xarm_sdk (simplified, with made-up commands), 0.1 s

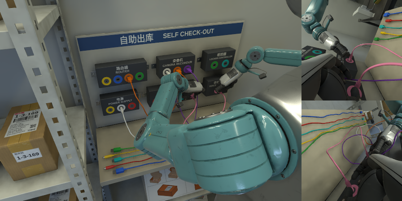R 574 -239 141, 41 -18 -89, 6 98 -17, 12, tips 18 28 106, 18 66 108, 7 43 72. L 595 -73 138, 49 -27 -83, 12 96 -25, 12, tips 17 -28 107, 17 -66 108, 7 -43 74. Base. Camera -62 400 625, 78 -30 -54, -38 -93 -2
right.set_servo_cartesian([574.2, -239.0, 140.9, -169.2, 24.4, -179.2])
right.set_gripper_position(104)
right.move_thumb(17.5, 28.1, 106.1)
right.move_index(17.7, 66.4, 107.8)
right.move_middle(6.6, 43.3, 71.9)
left.set_servo_cartesian([594.8, -73.0, 137.6, -163.4, 30.4, -178.7])
left.set_gripper_position(109)
left.move_thumb(17.4, -27.6, 106.6)
left.move_index(17.3, -66.5, 107.6)
left.move_middle(6.5, -43.4, 73.7)
base.move(0.0, 0.0, 0.0)

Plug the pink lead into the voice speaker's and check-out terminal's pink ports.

right.set_servo_cartesian([552.0, -256.1, 155.3, -169.2, 24.3, -179.2])
right.set_gripper_position(101)
right.move_thumb(17.3, 28.3, 105.9)
right.move_index(17.7, 66.2, 107.9)
right.move_middle(6.6, 43.5, 73.5)
left.set_servo_cartesian([573.5, -68.6, 152.3, -163.4, 30.2, -178.8])
left.set_gripper_position(108)
left.move_thumb(17.6, -27.5, 106.5)
left.move_index(17.1, -66.5, 107.8)
left.move_middle(6.5, -43.0, 73.6)
base.move(0.1, 0.0, 0.0)
